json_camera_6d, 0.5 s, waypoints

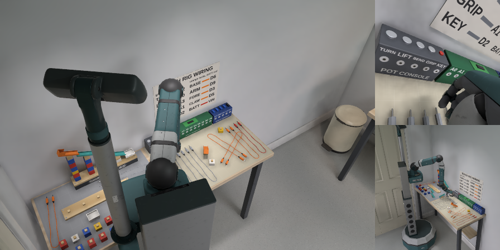R -83 160 1804, -7 69 72, 14 -71 69, 20, tips 16 23 107, 17 72 107, 6 44 75. Base. Camera 1449, 1 -70 -71
{"arm": {"position": [-0.083, 0.160, 1.804], "rotation": [-0.988, -0.144, 0.047, 0.136, -0.709, 0.692], "gripper": 0.020, "thumb": [0.016, 0.023, 0.107], "index": [0.017, 0.072, 0.107], "middle": [0.006, 0.044, 0.075]}, "base": [0.000, 0.000, 0.000]}

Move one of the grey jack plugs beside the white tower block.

{"arm": {"position": [-0.102, 0.195, 1.836], "rotation": [-0.998, -0.056, 0.013, 0.049, -0.714, 0.699], "gripper": 0.020, "thumb": [0.017, 0.022, 0.107], "index": [0.017, 0.072, 0.107], "middle": [0.006, 0.044, 0.075]}, "base": [0.000, 0.000, 0.000]}
